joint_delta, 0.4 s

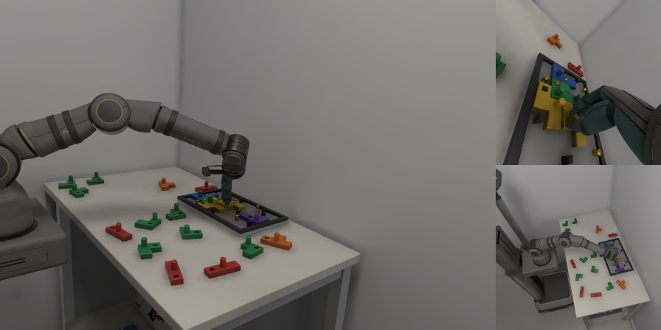R joints 14 59 -20 53 63 71 -103, 620 -113 46, 8 5 -100, 55 83 8, 6, tips 13 31 105, 20 49 106, 5 50 106. Torso joints 524. Base. Camera -58 -972 435, 64 73 -25, 76 -64 7

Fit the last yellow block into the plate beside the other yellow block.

R500503501501501496496494t501504499i500498499m500498499 B500500500
